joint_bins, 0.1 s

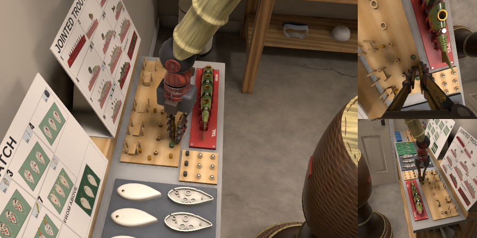R joints 0 26 37 90 0 26 -85, 571 1 34, -1 0 -100, -100 8 0, 9. Torso joints 331. Base. Camera 397 633 852, 17 -63 -76, -96 -28 2

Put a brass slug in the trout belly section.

128 126 128 129 128 129 128 0 128 128 128 128
